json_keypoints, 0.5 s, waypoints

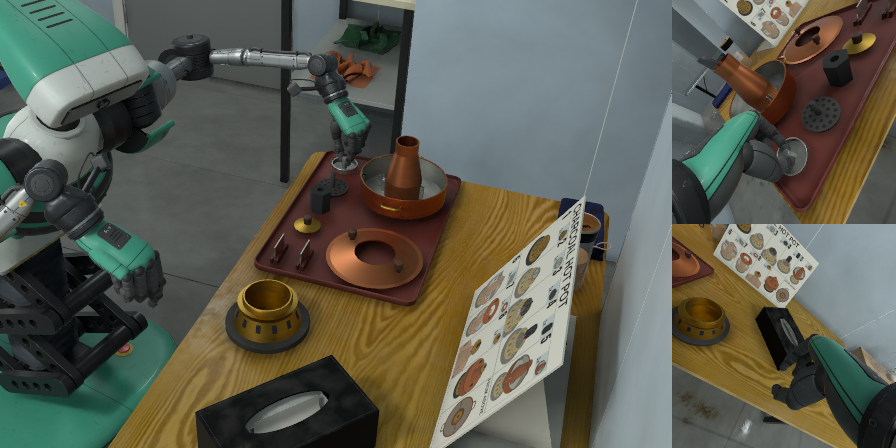R 541 -240 201, 6 1 -100, 98 20 6, 13, tips 15 27 124, 15 66 126, 6 44 74, -10 40 66, -22 39 60. L 476 524 33, 2 -1 -100, -95 31 -3, 1, tips 15 -33 124, 16 -55 125, 6 -44 63, -10 -42 56, -22 -42 51. Base. Camera 1221 -914 1017, -38 72 -59, 87 50 5
{"right": {"points": [534.1, -241.4, 321.2, 525.1, -243.5, 200.4, 557.6, -236.8, 202.4], "thumb": [14.8, 26.8, 124.2], "index": [15.2, 66.4, 125.5], "middle": [6.2, 43.6, 74.4], "ring": [-9.8, 40.3, 65.8], "little": [-21.7, 39.2, 59.6]}, "left": {"points": [473.3, 525.6, 153.2, 465.9, 527.6, 32.9, 486.1, 520.9, 33.5], "thumb": [14.8, -33.5, 124.1], "index": [16.1, -55.4, 125.3], "middle": [6.3, -44.1, 63.2], "ring": [-9.6, -41.8, 56.1], "little": [-21.8, -41.8, 50.8]}, "base": [0.0, 0.0, 0.000]}

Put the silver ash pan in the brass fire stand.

{"right": {"points": [534.1, -241.5, 321.1, 525.1, -243.6, 200.3, 557.7, -236.9, 202.4], "thumb": [14.8, 27.1, 124.3], "index": [14.9, 66.8, 125.6], "middle": [6.1, 44.3, 74.3], "ring": [-9.1, 40.3, 65.8], "little": [-21.5, 39.3, 59.6]}, "left": {"points": [479.4, 499.1, 228.2, 473.6, 500.6, 107.9, 492.5, 494.1, 108.6], "thumb": [16.1, -44.0, 120.5], "index": [18.0, -45.0, 121.2], "middle": [6.3, -45.1, 62.4], "ring": [-10.1, -42.4, 55.5], "little": [-21.5, -41.8, 50.6]}, "base": [0.0, -0.2, 0.000]}
